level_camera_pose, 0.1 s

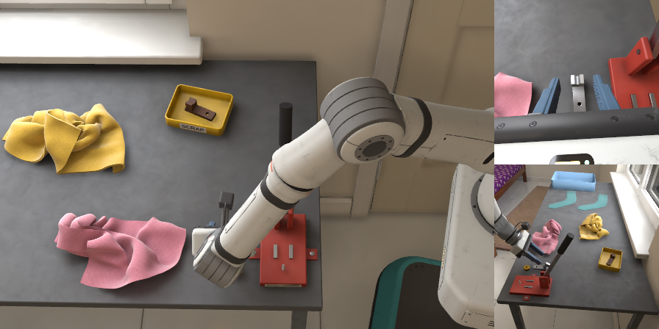R -66 1359 767, 2 72 69, 100 0 -2, 47. Camera 1426, -2 83 56, 100 2 0
R483840442502572569600500498047

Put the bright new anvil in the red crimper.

R484840442502572569600500497047
